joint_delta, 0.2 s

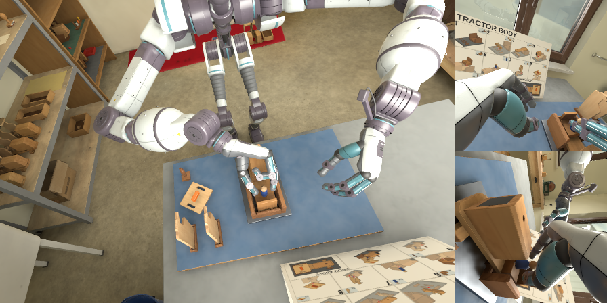R joints 102 41 -61 112 55 -46 -35, 828 -3 120, 78 8 -63, 0 99 12, 17, tips 21 31 153, 23 85 155, 9 53 88. L joints 140 59 -108 99 109 -24 48, 855 172 150, 0 -77 -64, -100 -1 0, 23, tips 21 -36 153, 30 -80 155, 6 -80 155. Torso joints 271. Base. Camera 1094 -40 771, -54 -6 -84, 15 97 -17

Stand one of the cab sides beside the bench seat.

R500500500500500500500499t500500500i499500500m500500504 L500500500500500500500499t500500500i500501500m500500500 B500500500
